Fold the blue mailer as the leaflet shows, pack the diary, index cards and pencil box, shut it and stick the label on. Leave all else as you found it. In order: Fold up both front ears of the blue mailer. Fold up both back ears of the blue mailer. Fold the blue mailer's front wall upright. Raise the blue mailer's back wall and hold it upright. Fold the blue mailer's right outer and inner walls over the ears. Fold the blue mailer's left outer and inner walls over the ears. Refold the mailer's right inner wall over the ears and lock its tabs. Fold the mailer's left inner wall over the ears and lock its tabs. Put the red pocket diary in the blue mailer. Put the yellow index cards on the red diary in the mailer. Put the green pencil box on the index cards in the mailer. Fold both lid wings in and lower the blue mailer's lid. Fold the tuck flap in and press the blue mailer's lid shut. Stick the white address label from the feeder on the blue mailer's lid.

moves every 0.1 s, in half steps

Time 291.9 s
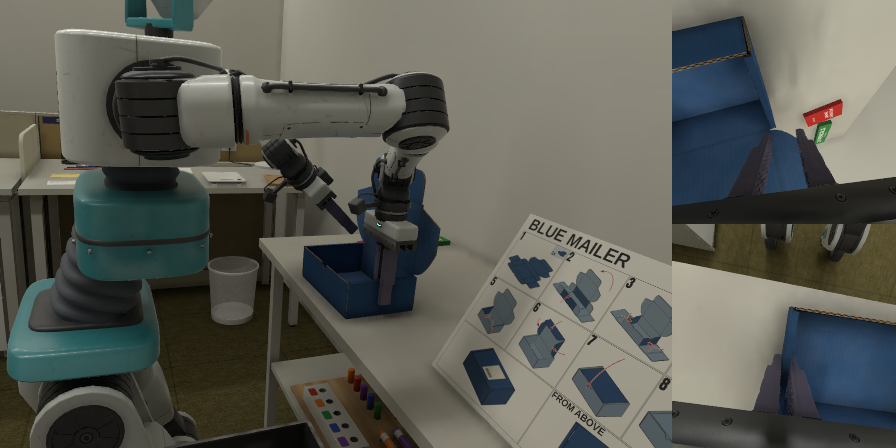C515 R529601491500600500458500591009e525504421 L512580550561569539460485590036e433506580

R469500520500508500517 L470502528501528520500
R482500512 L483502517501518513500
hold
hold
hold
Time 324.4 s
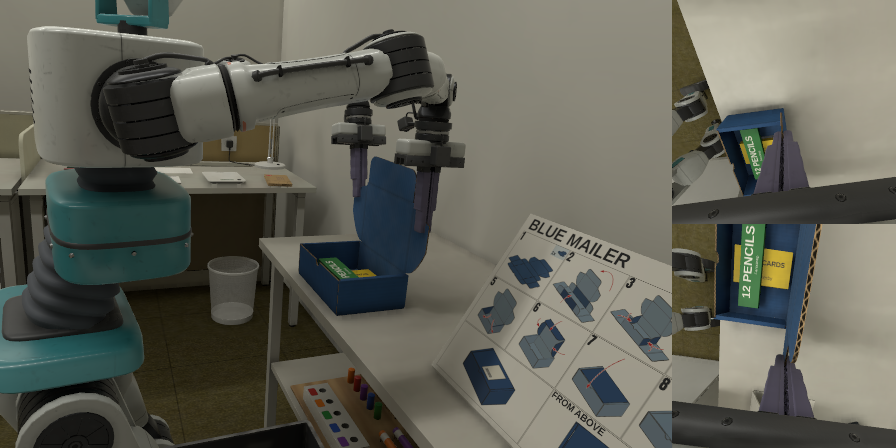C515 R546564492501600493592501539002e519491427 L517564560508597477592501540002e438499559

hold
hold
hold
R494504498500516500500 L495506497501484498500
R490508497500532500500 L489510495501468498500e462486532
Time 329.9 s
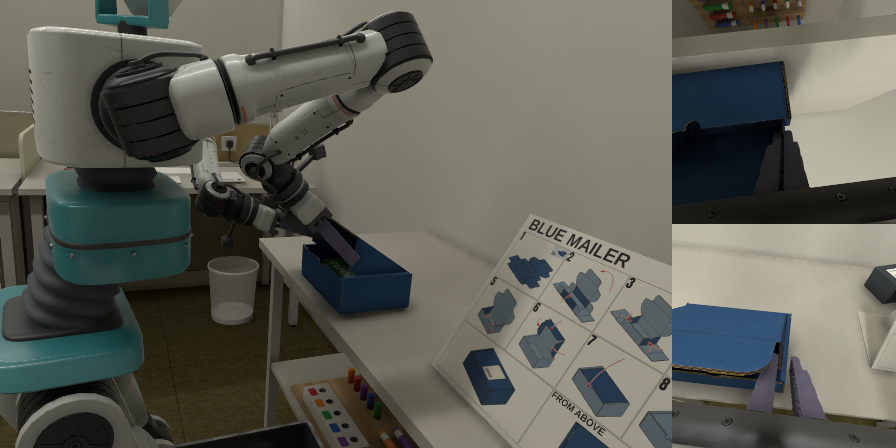C515 R513578485564571529538503408018e517486427 L497584539587534537460505591002e410526574

R518434454481500531500
R515416472479502529500
R496412495485504521500
R464422526492502514500
R439454545e470464560
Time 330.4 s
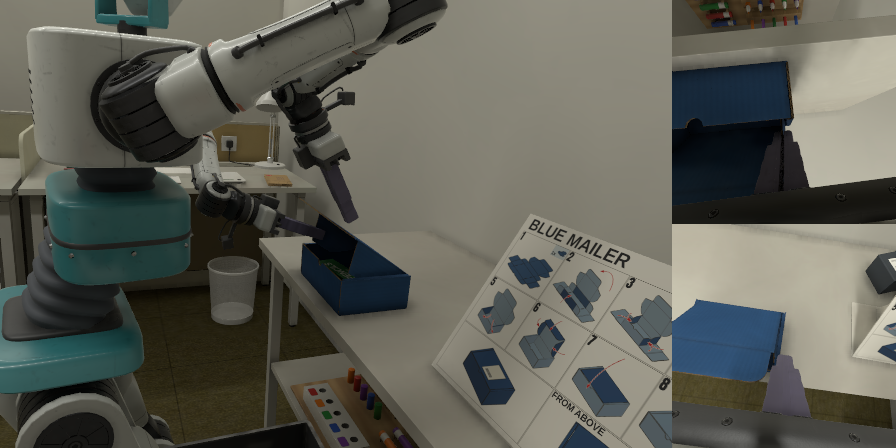C515 R509557484544588520539501408000e516472409 L496584540586533538458504591002e410526574

R425480555497500500500e463472587
R424496559e464486589
R434504559e466498583
R455516554e473508569
R477524547e482516553
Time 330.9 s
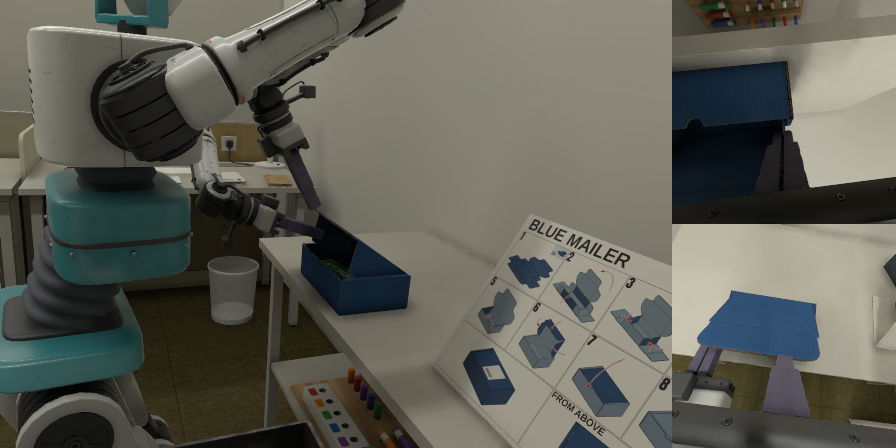C515 R492558499544588518539499408000e506469432 L496584540586533538458504591002e410526574

R494524530e492514529
R502522511
R498524499506500492500
R492526497508500481500
R492528497510500475500
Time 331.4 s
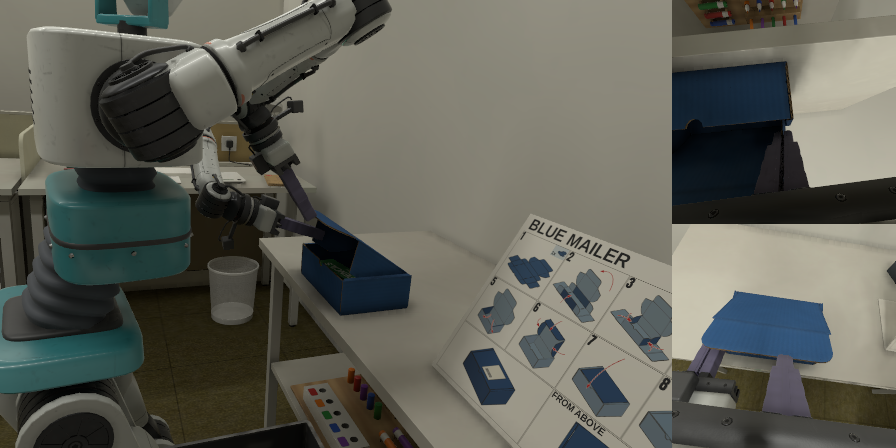C515 R491564502552582522539500408000e503471439 L496584540586533539458504591002e410526574

R493530495510500475500
R495532497509500477500
R500532497508500479500e475532549
R503532500507500483500e492548539
R502530501505500489500e507552525
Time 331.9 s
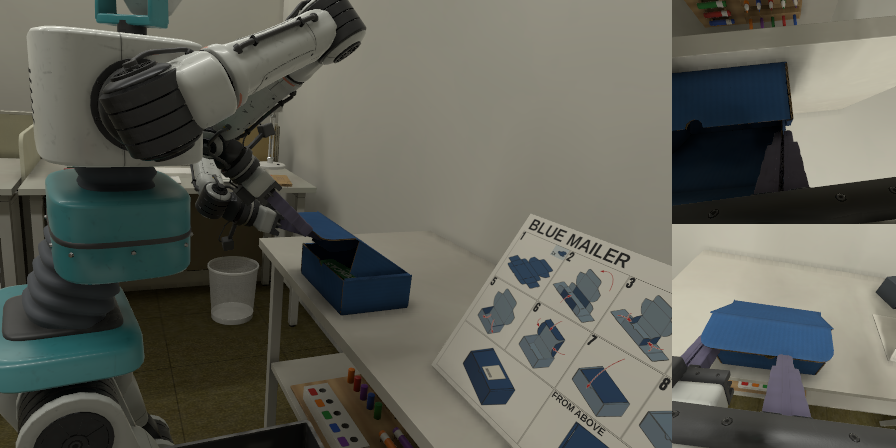C515 R490571501567569529539500408000e495477452 L496584540586533539458504590002e410527574

R500508500500500500500e520534499
R498488499497500508500e527510480
R500486500497500508500
R501496498
hold
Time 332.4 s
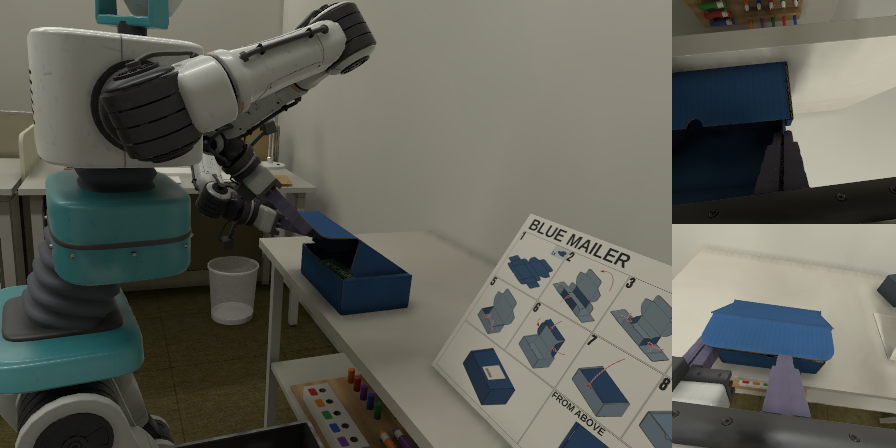C515 R490570501565570529539501408000e499481451 L496584540586533539457504590002e410526574

hold
R504498501
R509496501 L501500498499502502514
R509496501
hold
hold
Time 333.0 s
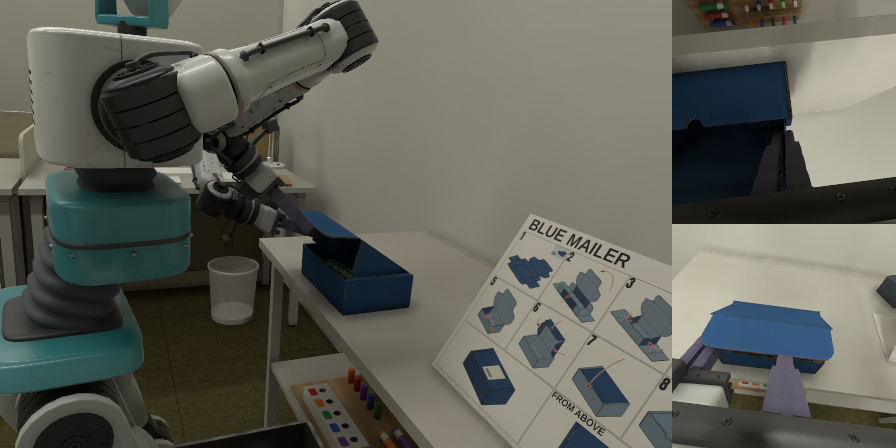C515 R491569501565570528539500408000e500481449 L497584540586534539458504591015e410526574

L497500500498500499500
L499500502
L496500499
R502502501 L474490489
L452482478e467518506
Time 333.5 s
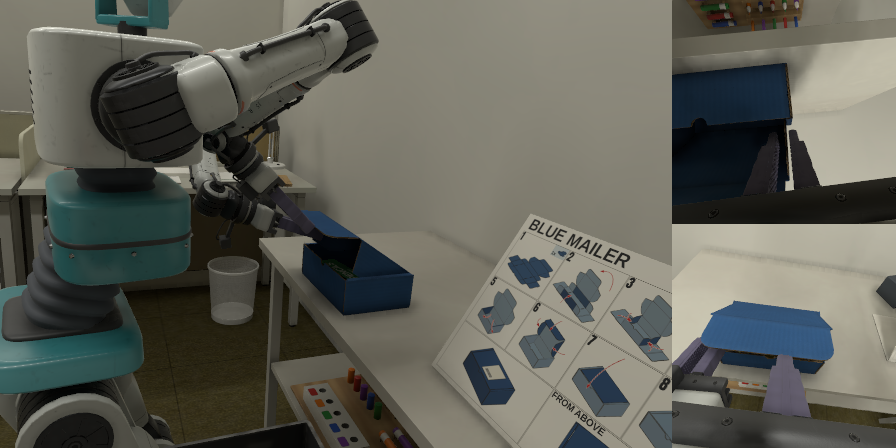C515 R491569501565570528539500408000e500481449 L495583539586534538458505591016e409527574

L463486483e472520502
Le487510501
hold
L502500501
L499500504499502502500
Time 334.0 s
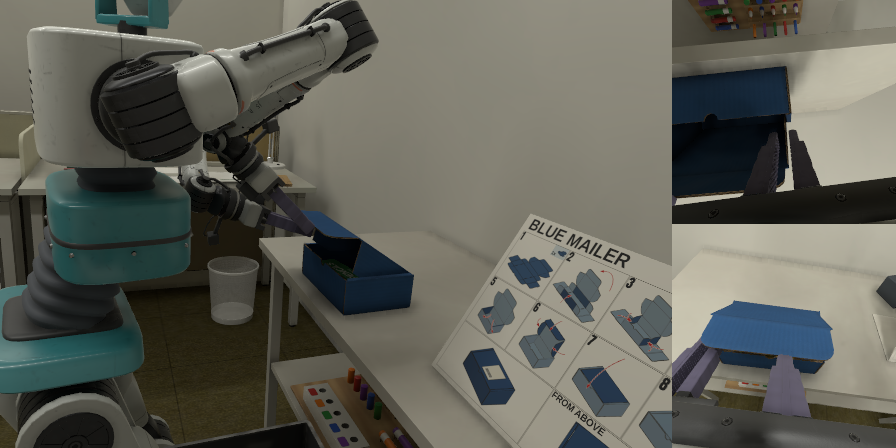C515 R491569501565570528539500408000e500481450 L489581537586534538458505591016e405529575

L491500523496510509500
L486498541490520517500e389440529
L496482544485524521500e377428521
L510468534484524523500
L522460521485524524500
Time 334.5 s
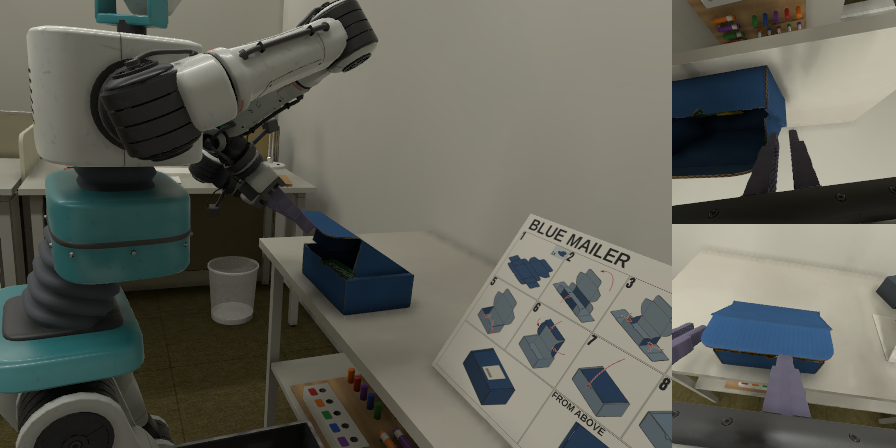C515 R491569501566570528539500408000e500480450 L488577546584550520472508596016e382514579

L528456512484526523500
L529458508485524521500
L525462506487520518500
L527468500487518518500e530426492
L532476493488518516500e544426490
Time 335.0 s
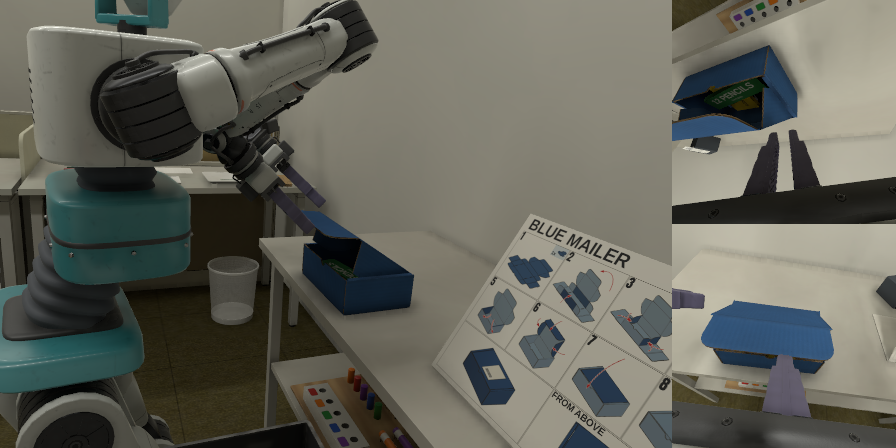C515 R491569501566570528539500408000e500481450 L496566548575566495491518598016e381495578

L534482490490518515540e551440487
L537494482489518519540e557470492
L542506468488520521540e568504497
L544516455485524521540
L543518452484526523540
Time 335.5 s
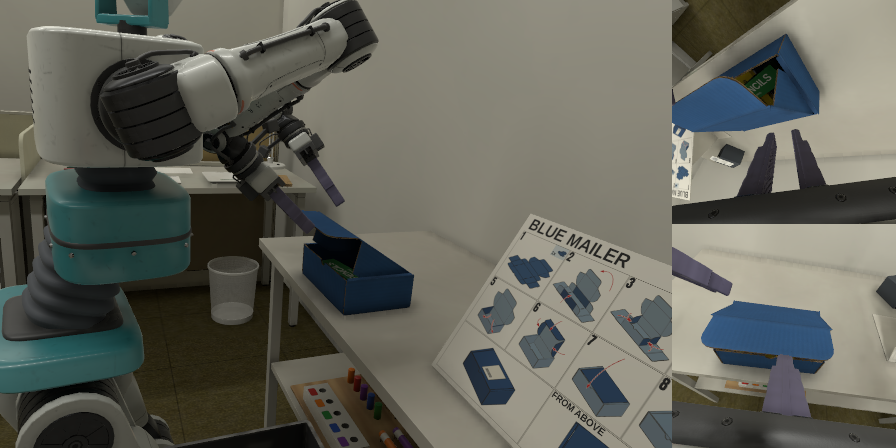C515 R491569501565570528539500408000e500480450 L507565541560576475505528596035e398490576

L543518452484526523540
L542518454485524521540
L541518456485524521540
L543518457485524521531
L550518454488520516500e595530449
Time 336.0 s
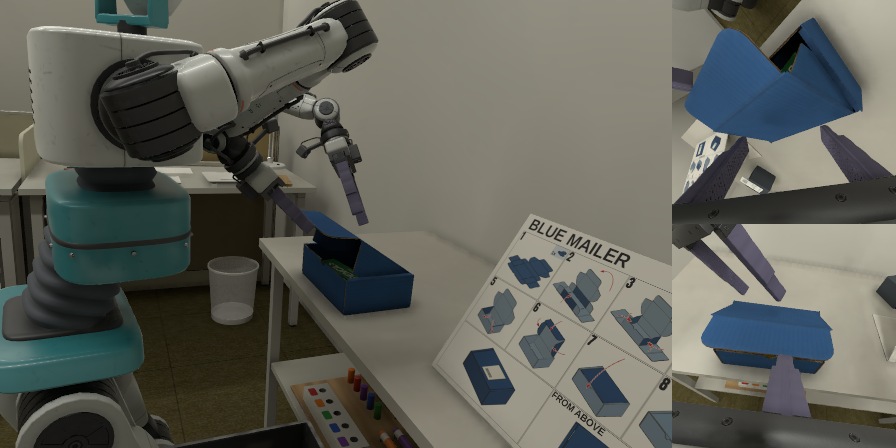C515 R491569501565570528539500408000e500481450 L519570529533581451520545587110e424501569

L556520452492514511500e592524440
L562524453495506507500
L564532455
L549542466
L527550480
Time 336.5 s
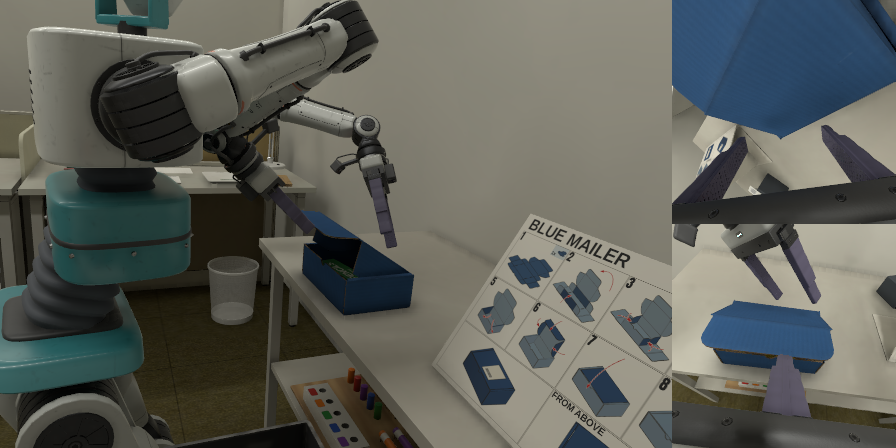C515 R491569501565570528539500408000e500481450 L534578516524580445523550583110e444510553

L507544490
L492528494500500500500
L490514497500500500500
hold
hold
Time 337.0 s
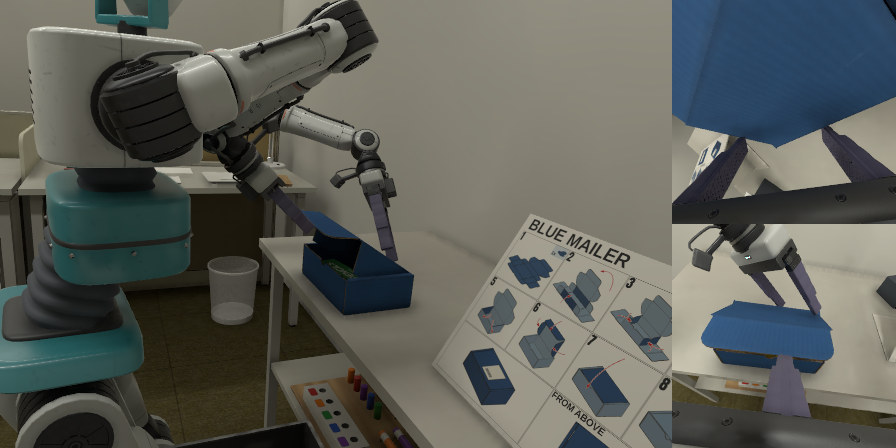C515 R491569501565570528539500408000e500481450 L535585514525580445523550584110e444513553

R503502502
R509510504501498496500
R518518505504496491500 L497504500
R520526507504496491500
R519532508e509536509
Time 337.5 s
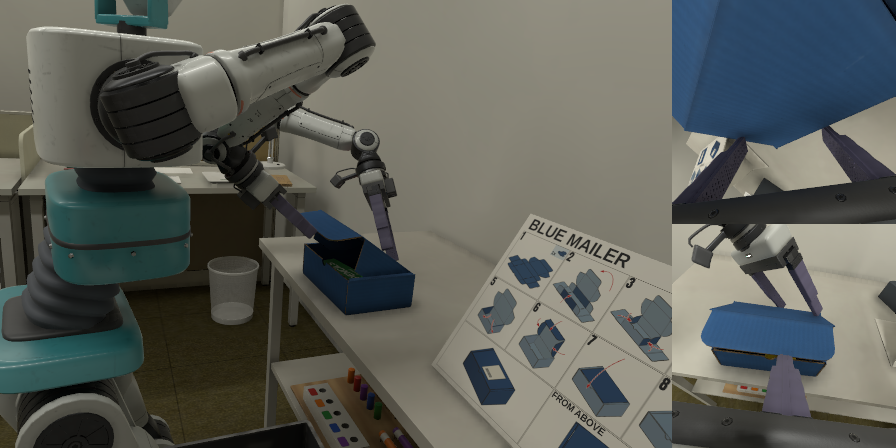C515 R492573502568567531542500409000e499483451 L535585514526580446523549584111e445513553

R522534511501500496500e515550506
R527534510
R529528511496502509500
R531524512490502525500
R529520511487502532500
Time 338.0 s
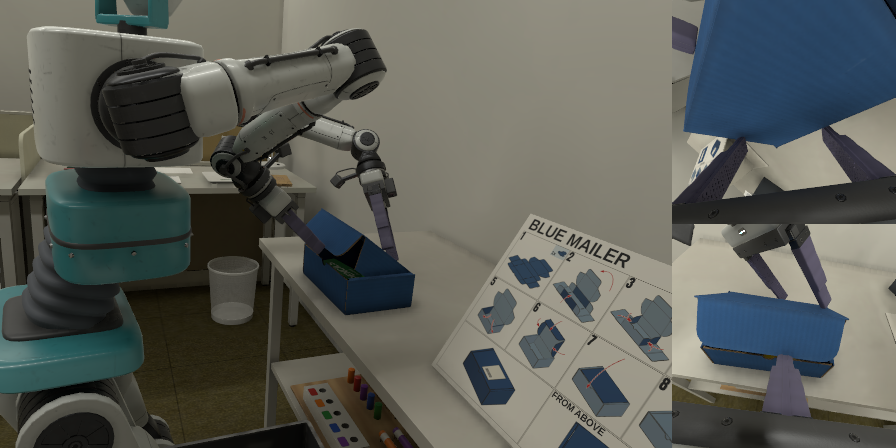C515 R497581504562573528542500409000e505490448 L535585514526579445523550583111e444513553

R525516510486500534500
R524514512485500536500
R524512512487500532500
R517508507492500519500
hold
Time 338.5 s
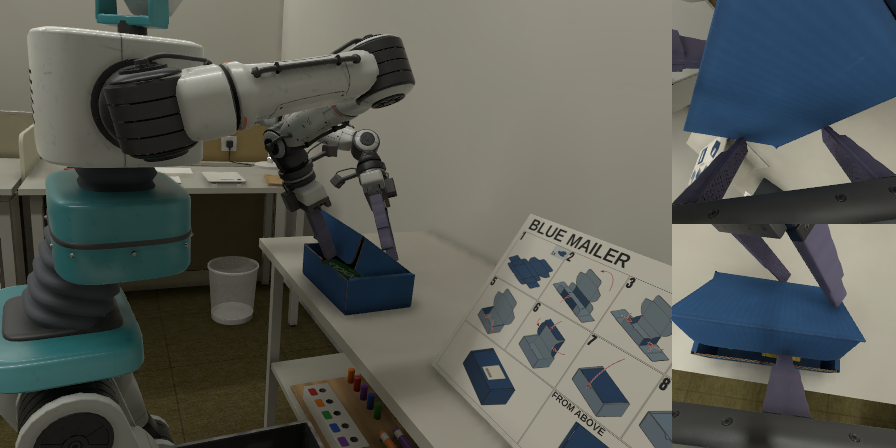C515 R503585506539590518542500409000e514492438 L535585514526580445523550584110e444513553

hold
hold
R503508500499500502500 L494514498
R503518500 L494522498
R503522500 L494524498
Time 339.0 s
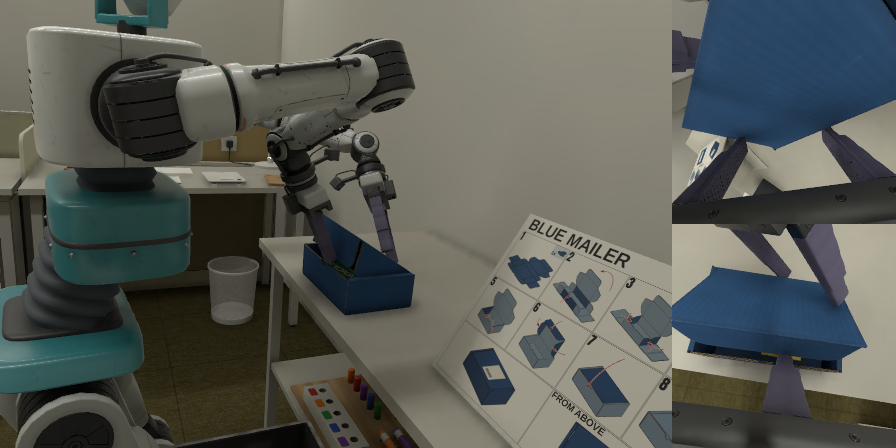C515 R503587506538591517542500409000e514493438 L535586514526580445523550584110e445514553

R500522500 L494522498
R500518500501498498500 L495518497
R500512500 L495516497
R500510497 L495518497
R498508496 L495522497
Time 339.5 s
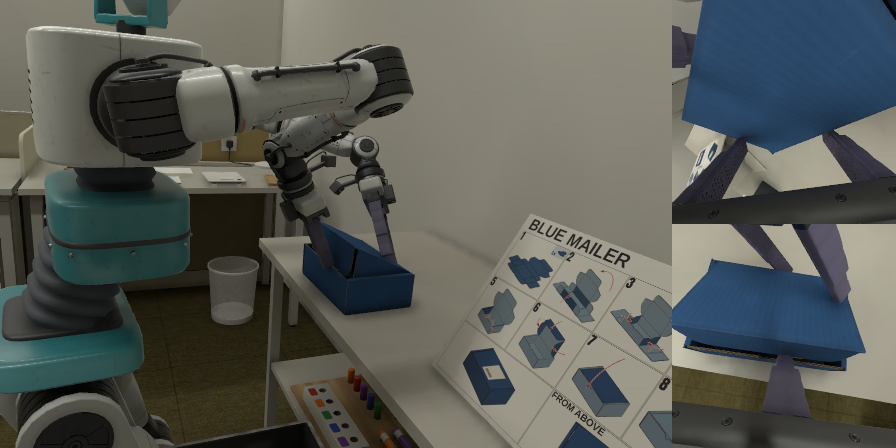C515 R501590506538591518543500410000e514495438 L535589514526579445523550583111e445516552

R500506497 L494520498
hold
hold
R491468496e494470498 L496512499
R481432492
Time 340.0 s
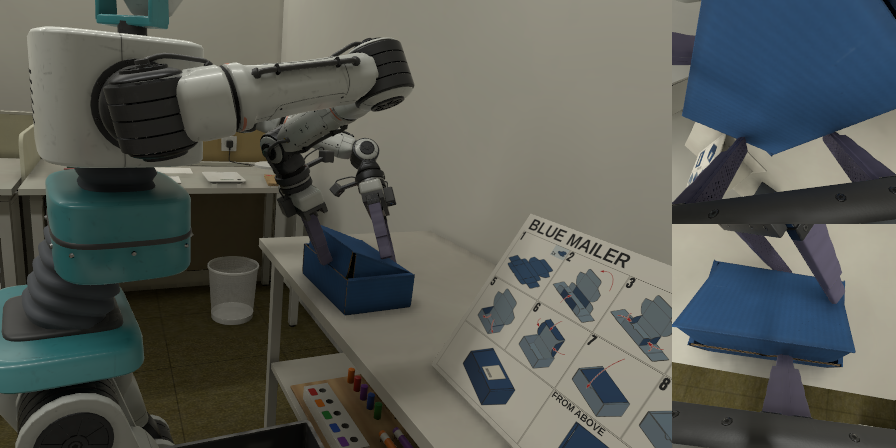C515 R500588505538591518543500409000e513493438 L535590514526579445523550583111e445517552

R494416498 L496512499
R522424511
R556458525 L496514499
R572498534
R547536521 L496518499e502498497
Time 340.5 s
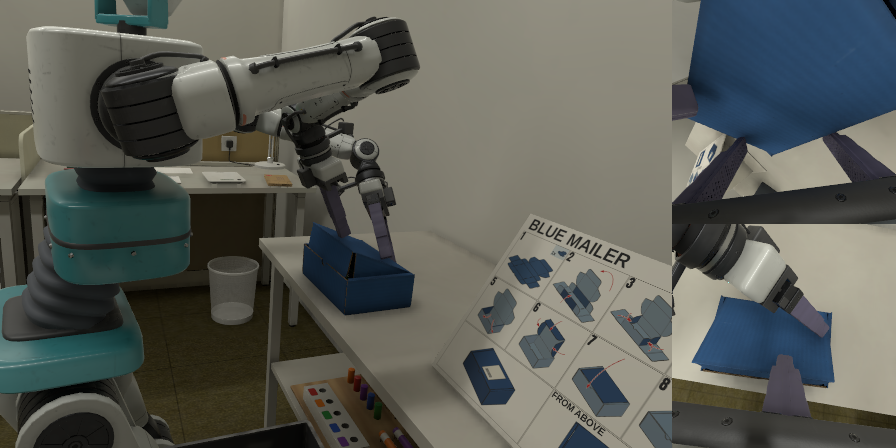C515 R510574510538591518542500409000e514487434 L535590514526579444523551583111e445517552

R506554502 L496520499
R491538499 L496518499
hold
hold
hold
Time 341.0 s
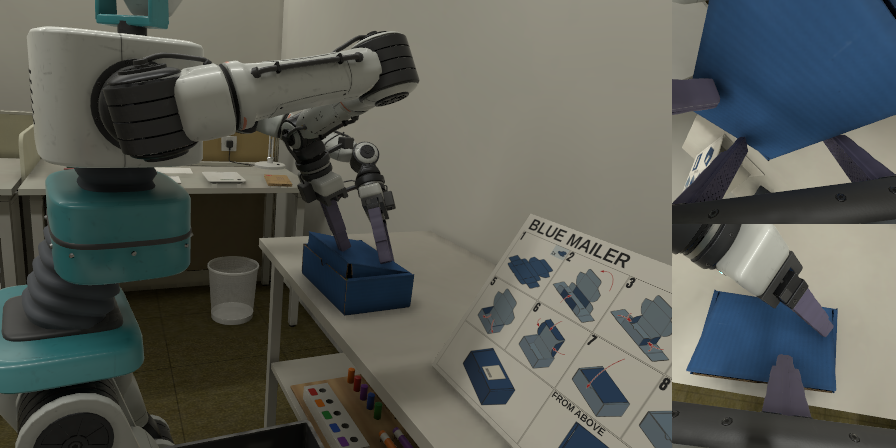C515 R510581509538591518542500409000e515491435 L535592514525580445523550584110e446517551

R496512499 L500508500
R492524497 L500514500
R492530497 L500516500
R496528499 L500512500
R498526499 L500510500
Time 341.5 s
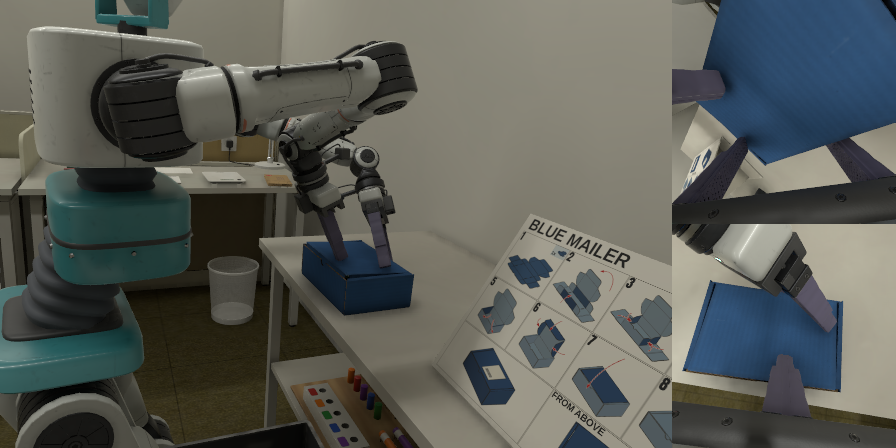C515 R508587509539591518543500410000e515494437 L535595514525580445523550583110e446519550

R500522500 L500506500
R500512500
L500502500
R500502500
hold
R500496500 L502496501
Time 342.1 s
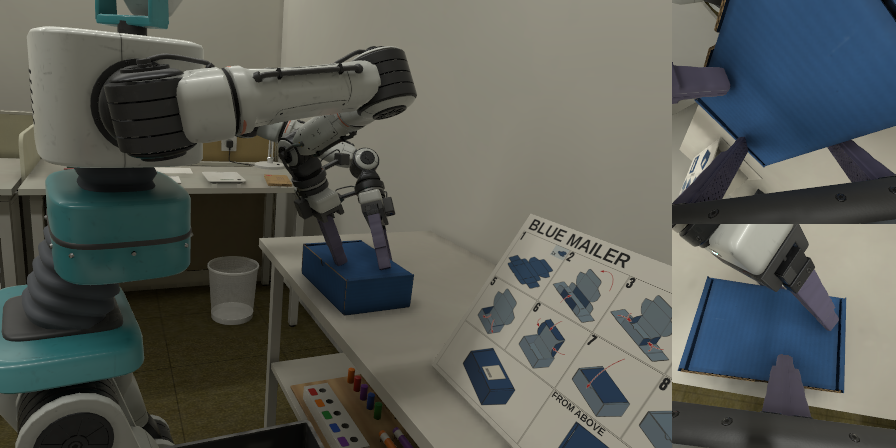C515 R508589509538591518543500410000e515496437 L535596514525580445523550584110e446519550

R497470498e497478498 L508472506505502496500
R492440494e496458488 L515446510510504490500
R478424487e494448484 L508432516517508483500
R468424480e494454484 L493434520522510479460
R467434481e493460485 L473450535523510477460
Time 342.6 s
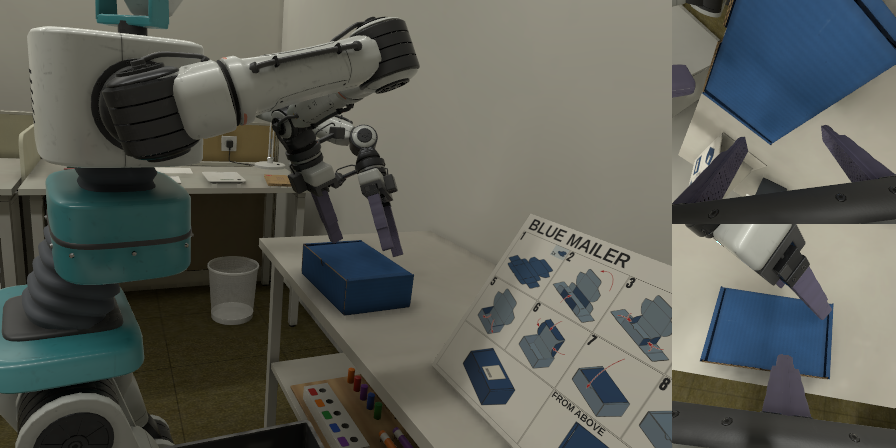C515 R504574506538591518543500410000e514486434 L536582517532583454532536587110e442508556

R471448482 L455474549522512476460
R483472490 L448490556522512476500e426466556
R494492498 L443498553522512479500e429464545
R500500500 L437502541522512479460
L432504530523512477460
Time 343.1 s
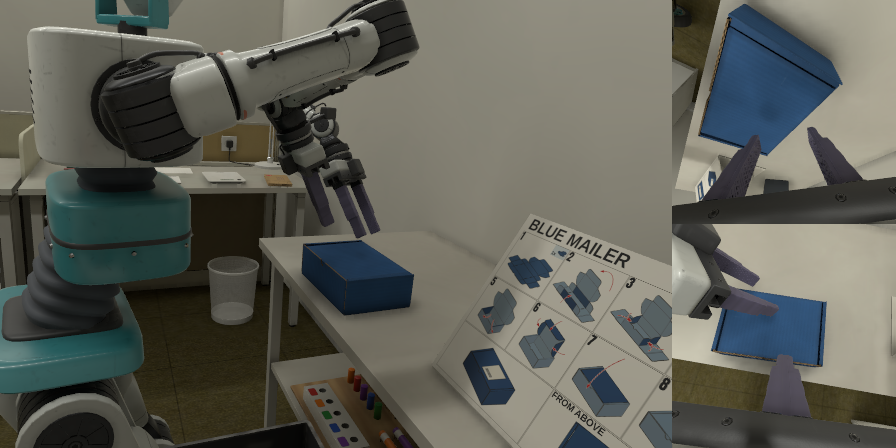C515 R500567504538591518543500410000e513481432 L521579531546583468547507588070e422497570

L428504515523512477460
L424502500522512479460e428480522
L424502493522512479464e420508527
L424504493522512479500e412540528
L426502494523512477500e408554523
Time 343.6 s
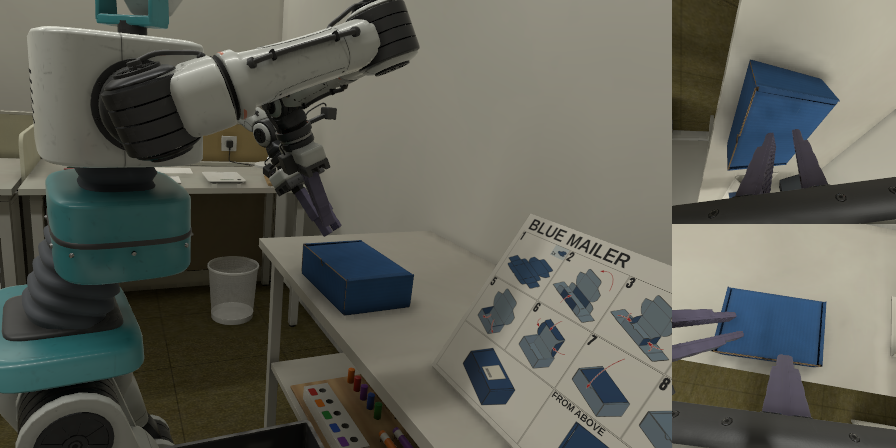C515 R500567504538591518543500410000e513481432 L501579532561577480555478581026e399497578

L429500496523510477500e406554515
L439498496521510481500e417542507
L449500496519508484500e433530501
L472500498510506490500
L491502499502502497500
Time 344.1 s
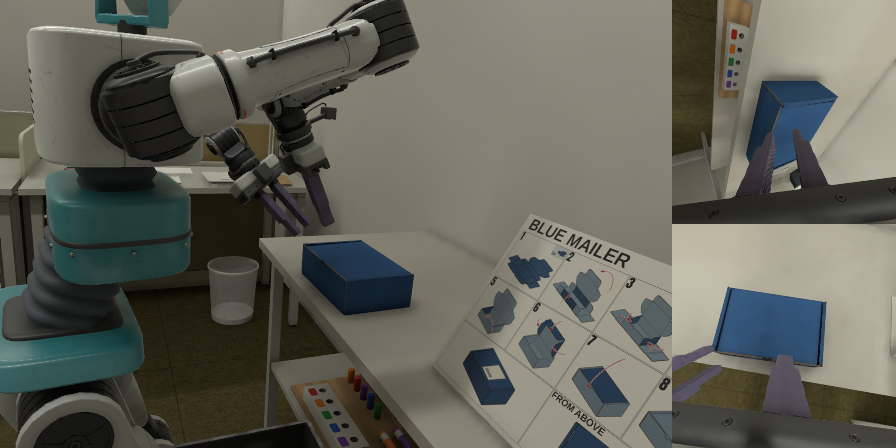C515 R500566504538591518543500410000e513481432 L485579531572568487555455571026e379507579

hold
hold
B501500499
B503500493
B506500482
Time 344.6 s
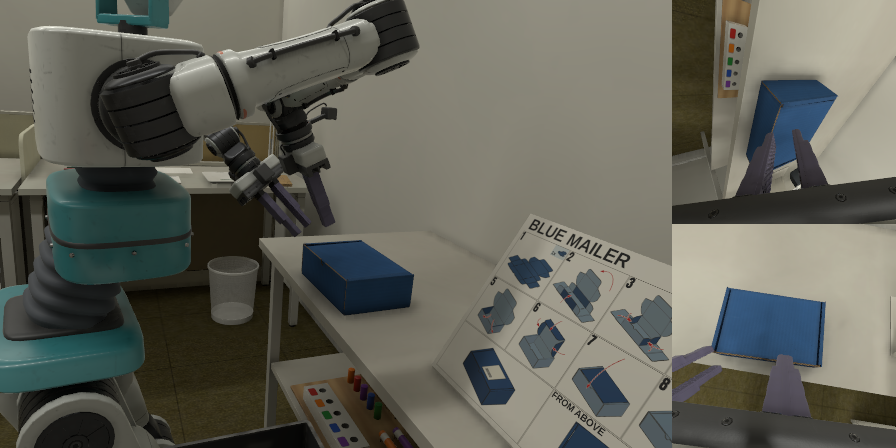C515 R501567503539591518542500409000e513481432 L486579530572568487555455570026e380507580

B510500469
L503500500 B515499457
R503502500500502500500 B519499447
R504502498 B521499439
L501500498 B523499432
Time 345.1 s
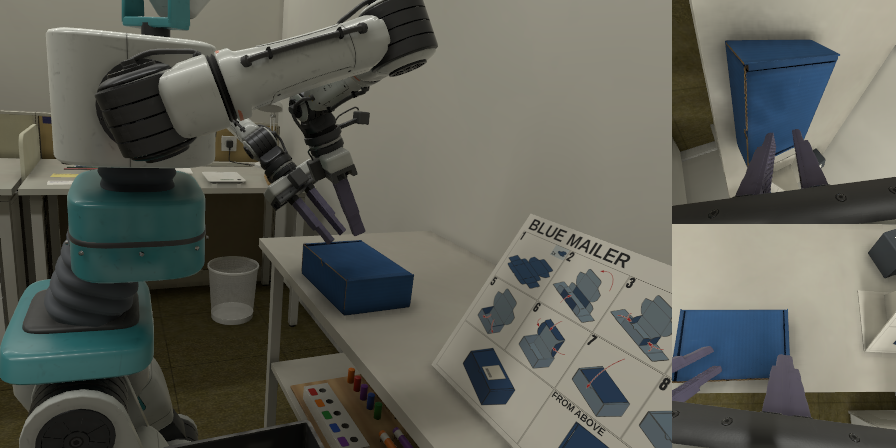C515 R518567490541591510524500403000e517481417 L508579519569568474567455560026e412507586

B524498428
B525498426
B525498427
B524499430
B521499435
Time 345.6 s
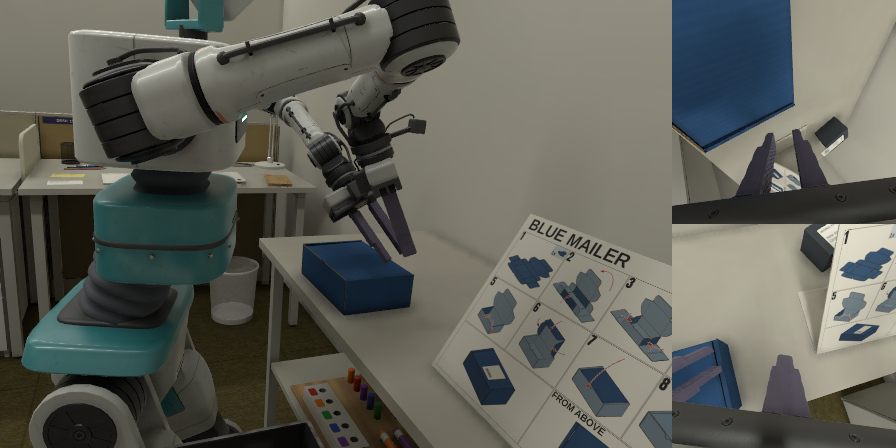C515 R539567462542591499497500400000e518481393 L538579493559568456581455539026e464507584

B519499443
B516499452
B513499462
L499500502 B509500474
R499498502 B504500488
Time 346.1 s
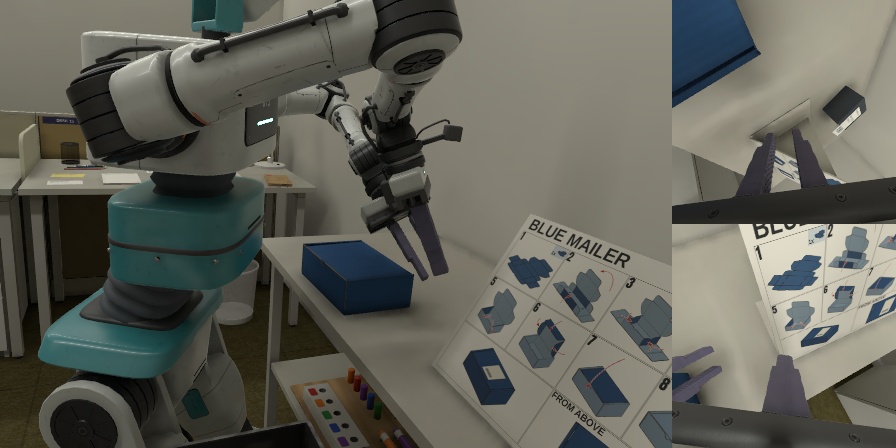C515 R547567443541591491480500402000e515481378 L551579473550568447586455524026e495507576

R499498504 L499500504
hold
hold
L500500500
hold
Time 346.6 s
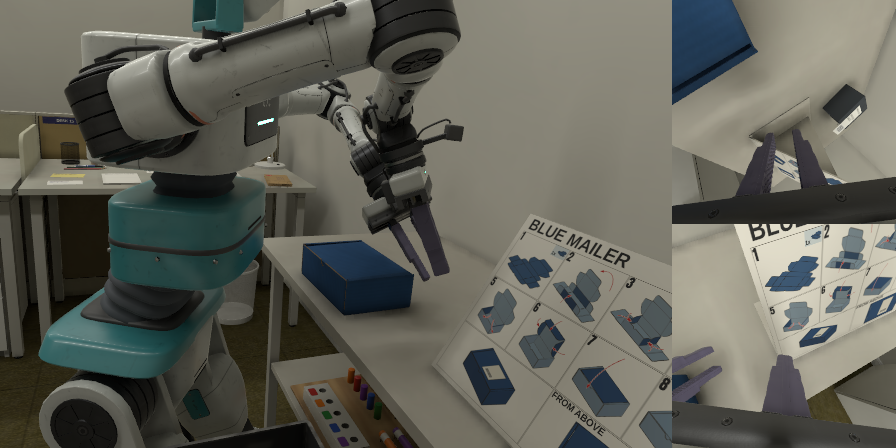C515 R547567443541591491479500402000e515481378 L551579473550568447586455524026e495507576

hold
L504500498500500497500
L528504485502506487500
L554506469504510473500
L565508460503512468500
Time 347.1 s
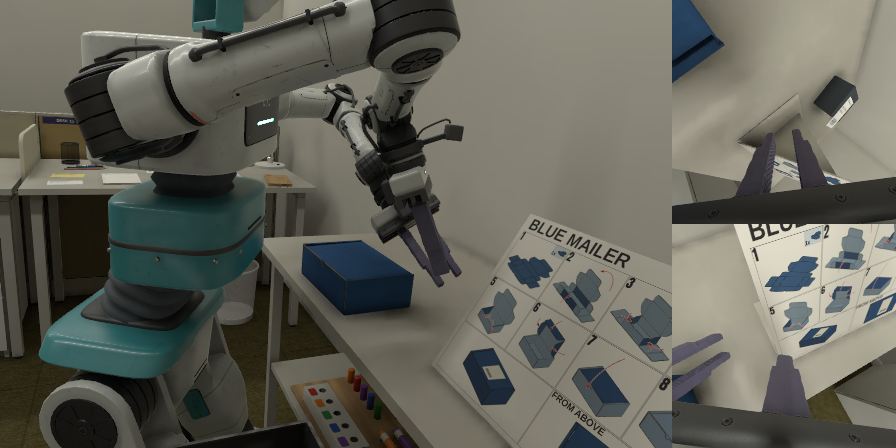C515 R547567443541591491479500402000e515481378 L558580470555563446582446520026e499510573

L565506460504512466500
L565504460505512465500
L565504460504512463500
L565506460503512465500
L565506460503512465500e525546464
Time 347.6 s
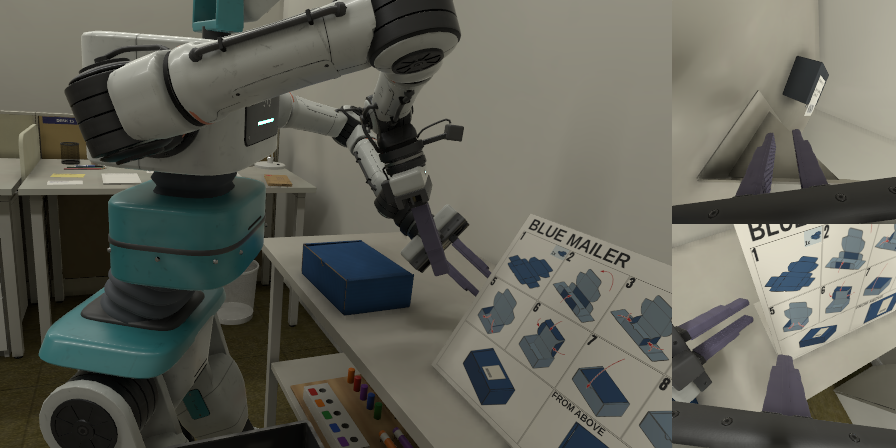C515 R547567443541591491479500402000e515481378 L577582458567544440559420507026e508522565

L566504459504512463500e522550462
L564504457505512465500
L563504459505512465500
L562504461504514463500
L558504463504512466500
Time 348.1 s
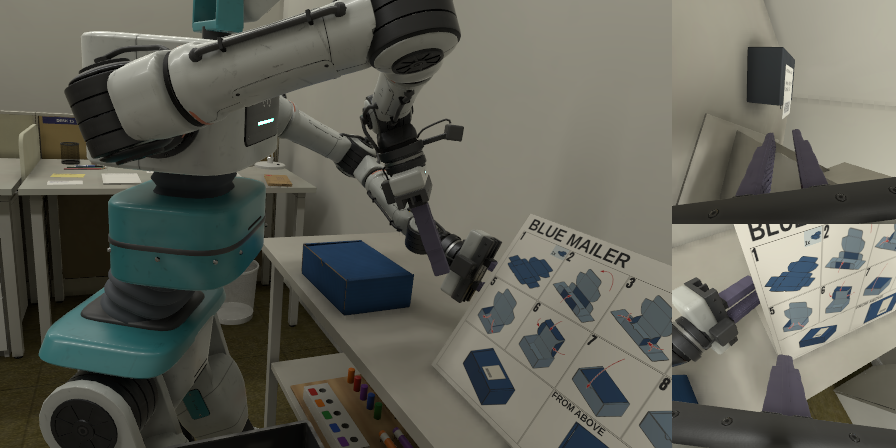C515 R547567443541591491479500402000e515481378 L595583446570524433530405498026e512538553

L555504463503510468500
L545500468501510474500
L533512484503504482500e481560457
L529510491502502487500e515500472
L525502486502504487500e535472475
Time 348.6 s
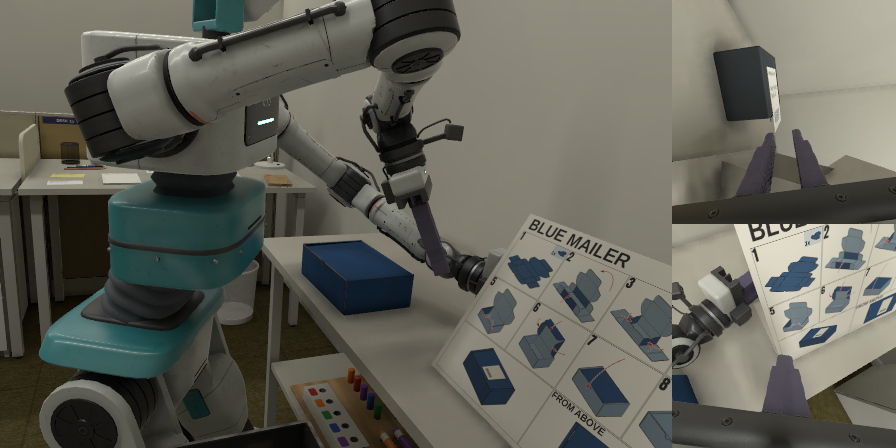C515 R547566443542591491479500402000e515481378 L605584440569511428510401494026e510553541

L518500488503504490500e528476481
L509502494501502496500e511492491
L503500500
hold
hold
hold
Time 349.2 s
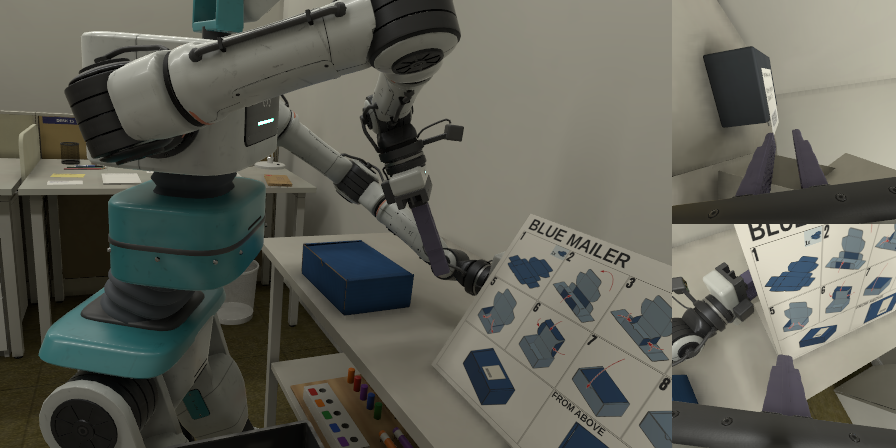C515 R547567443541591491479500402000e515481378 L607585439568510428507400493026e514550539

hold
L499500502
hold
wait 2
L517516480
L534530463
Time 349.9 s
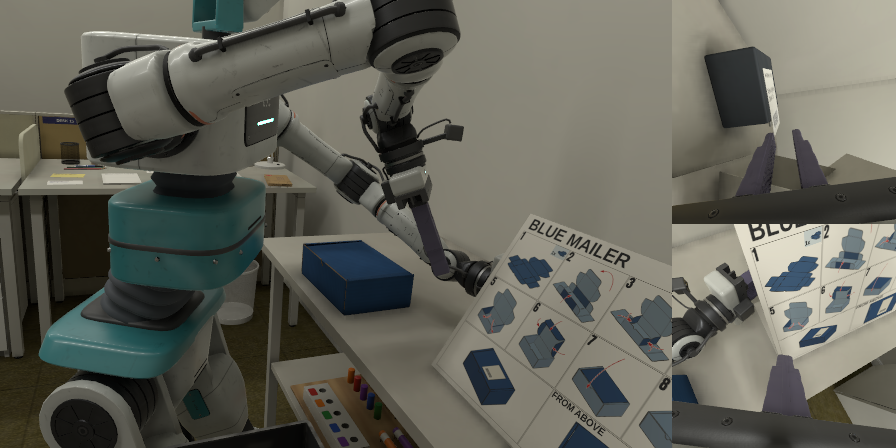C515 R547566443542591491479500402000e515481378 L608586437568510428507400493026e515550536

L537522458
L533510467
L520504482
L506502495
hold
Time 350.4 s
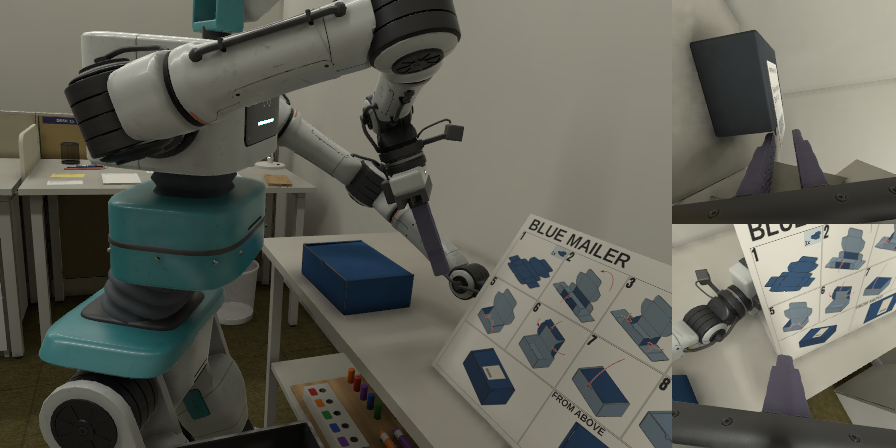C515 R547567443541591491479500402000e515481378 L615589430568509427507400493026e520548524

hold
hold
L500500500500500500474
hold
hold
hold
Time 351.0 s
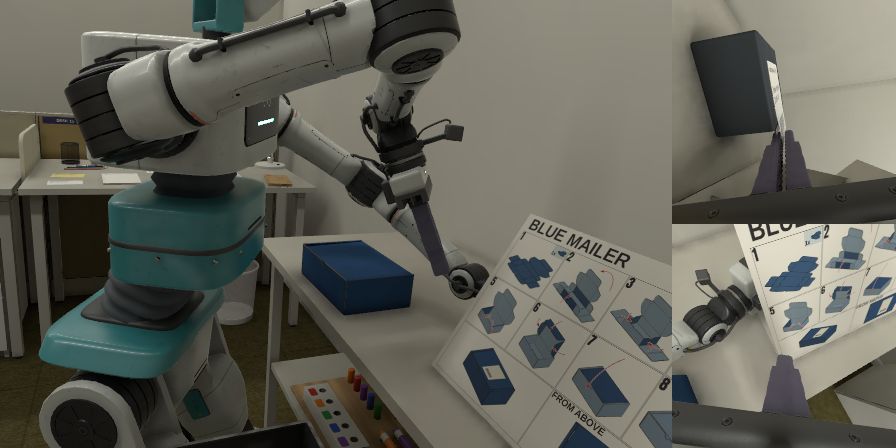C515 R547567443541591491479500402000e515481378 L615590430568510428507400493000e520548524

hold
hold
L500498500
L498484496
L495466494
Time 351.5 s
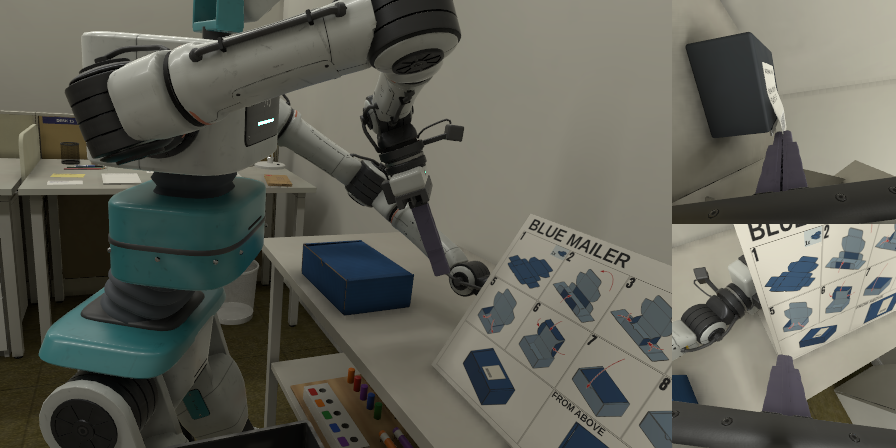C515 R547567443541591491479500402000e515481378 L615588430569510428507400493000e520548525

L495448494500500500500
L502440501
L502460504
hold
hold
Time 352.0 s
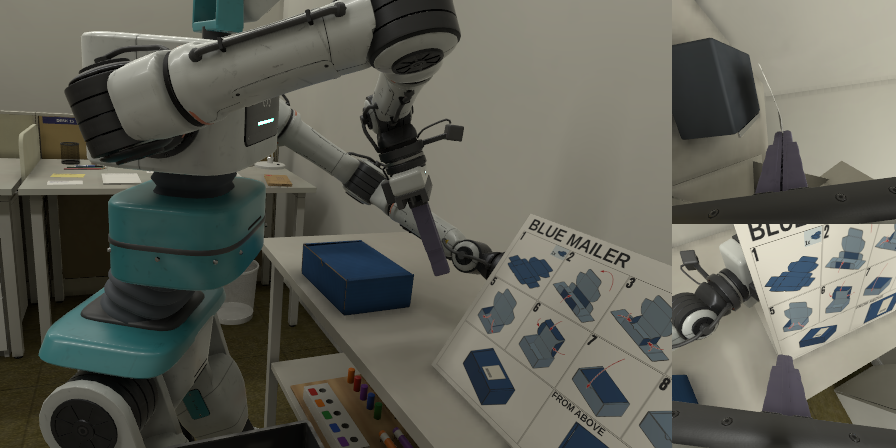C515 R547567443541591491479500402000e515481378 L615577430569510428507400493000e518548530

hold
L478496521498504499500
L454494544500506500500
L439492562500510500500
L429490565498516499500
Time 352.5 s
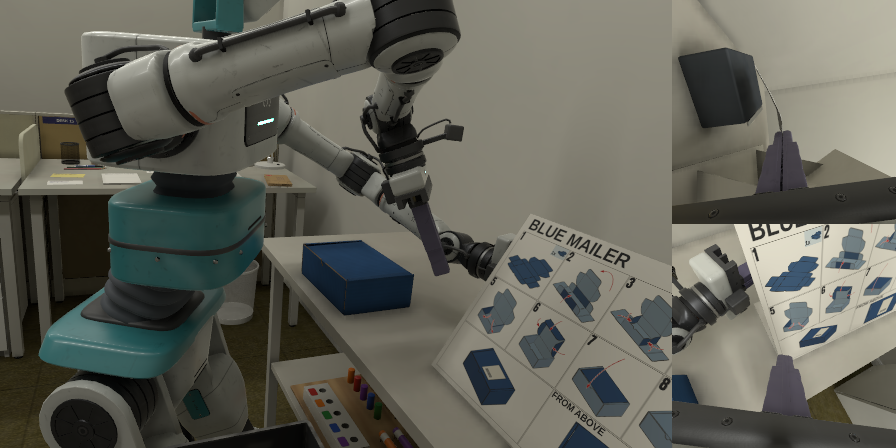C515 R547567443541591491479500402000e515481378 L605576440564509424506400493000e515546542

L426488570498518499500
L423490571500520500500
L425488572499520502500
L426486573499520502500
L423484571500520500500
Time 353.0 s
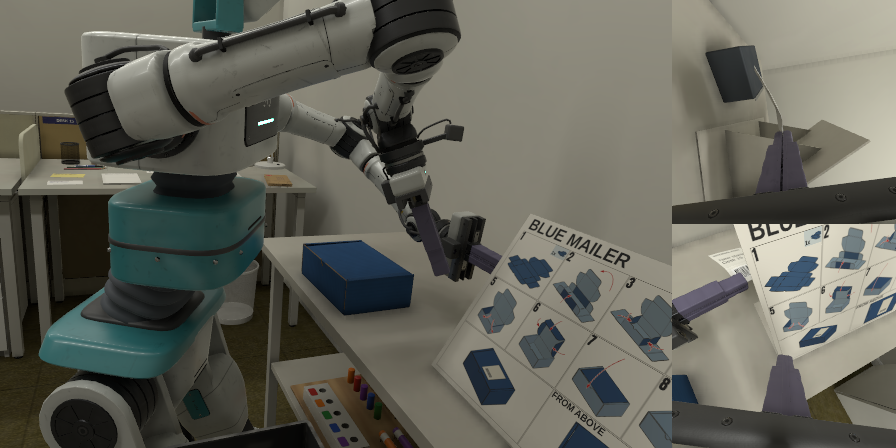C515 R547567443541591491479500402000e515481378 L584572460551509414505400492000e508528563

L419478563498520499500
L413470544498520499500
L405464526500520500500
L406462515500518500500
L414464508500516500500
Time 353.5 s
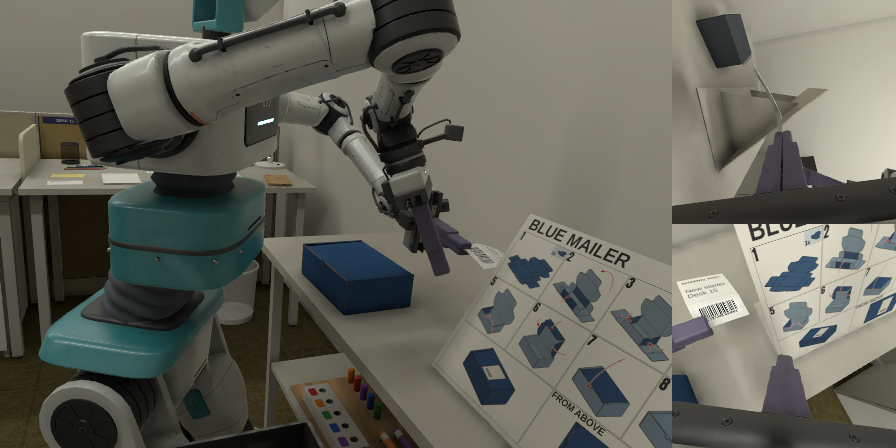C515 R547567443541591491479500402000e515481378 L562564469538509408503400492000e494516576

L426470504500516500500
L441476504498514499500
L466486503
L487494501
L498500499
